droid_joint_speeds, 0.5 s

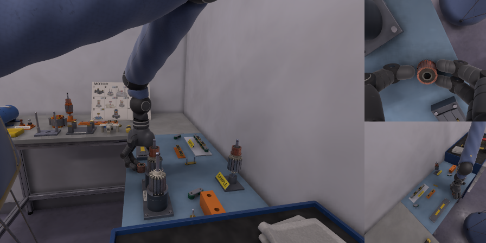R joints 117 18 -120 126 -59 9 61, 572 -10 9, 0 0 -100, -66 75 0, 34, tips 0 -29 158, 15 27 160, -15 28 160. Torso joints 595. Base. Camera 373 -699 417, 46 84 -28, 88 -47 4

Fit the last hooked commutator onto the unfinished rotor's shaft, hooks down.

[0.00, 0.00, 0.00, 0.00, 0.00, 0.00, 0.00, 0.93, 0.000, 0.022, -0.006, 0.000, -0.022, -0.006, 0.000, -0.024, -0.006, 0.000, 0.000, 0.000, 0.000]
